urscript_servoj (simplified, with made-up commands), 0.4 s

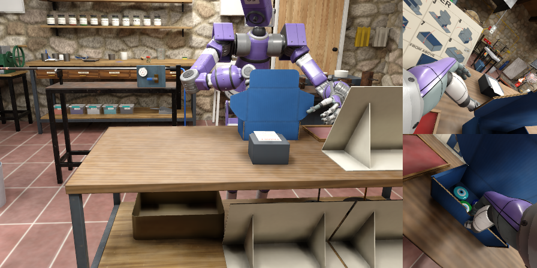R joints 78 36 -64 117 36 -85 56, 481 -62 42, -12 1 -99, 97 21 -11, 0, tips 17 40 124, 21 53 126, 4 50 124, -12 47 121. L joints 60 30 -23 84 72 -37 41, 662 116 122, 21 -90 -38, -97 -23 0, 75, tips 15 -3 125, 21 -92 125, 4 -92 125, -12 -93 122. Torso joints 398. Base. Camera 1885 -407 416, -96 6 -29, 6 100 1
right: servoj([1.3582, 0.6345, -1.1097, 2.0421, 0.6299, -1.4800, 0.9831])
right: rq_move(255)
right: set_thumb([0.017, 0.040, 0.124])
right: set_index([0.021, 0.053, 0.126])
right: set_middle([0.004, 0.050, 0.124])
right: set_ring([-0.012, 0.047, 0.121])
left: servoj([1.0534, 0.5268, -0.4088, 1.4589, 1.2612, -0.6411, 0.7206])
left: rq_move(57)
left: set_thumb([0.015, -0.003, 0.125])
left: set_index([0.021, -0.092, 0.125])
left: set_middle([0.004, -0.092, 0.125])
left: set_ring([-0.012, -0.093, 0.122])
set_torso([0.398])
set_base([0.000, 0.000, 0.0000])

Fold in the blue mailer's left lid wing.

right: servoj([1.3528, 0.6316, -1.1166, 2.0334, 0.6258, -1.4770, 0.9811])
right: set_thumb([0.019, 0.068, 0.109])
right: set_index([0.020, 0.035, 0.117])
right: set_middle([0.005, 0.046, 0.122])
right: set_ring([-0.012, 0.045, 0.120])
left: servoj([0.9471, 0.5918, -0.3801, 1.6910, 1.1320, -0.6644, 0.9141])
left: rq_move(51)
left: set_thumb([0.015, -0.001, 0.125])
left: set_ring([-0.012, -0.092, 0.122])
